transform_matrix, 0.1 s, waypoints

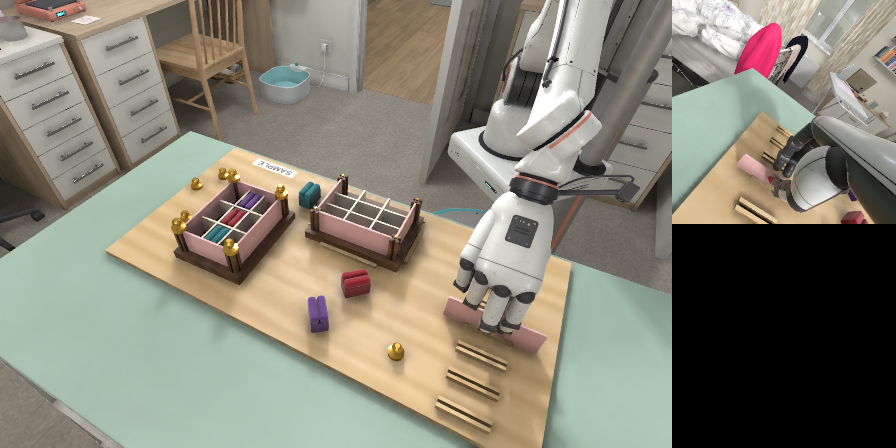R 479 487 74, 0 0 -100, 75 66 0, 11, tips 21 50 176, 34 83 178, 9 83 178, -14 57 94, -30 56 85. Camera 853 740 632, -25 -67 -70, -94 35 1
matrix: -0.658 0.753 0.004 0.479 0.753 0.658 0.001 0.487 -0.001 0.004 -1.000 0.074; gripper: 0.011; thumb: 0.021 0.050 0.176; index: 0.034 0.083 0.178; middle: 0.009 0.083 0.178; ring: -0.014 0.057 0.094; little: -0.030 0.056 0.085

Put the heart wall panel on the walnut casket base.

matrix: -0.665 0.747 0.006 0.480 0.747 0.665 0.004 0.486 -0.001 0.007 -1.000 0.060; thumb: 0.021 0.051 0.177; index: 0.034 0.082 0.178; middle: 0.009 0.082 0.178; ring: -0.014 0.057 0.093
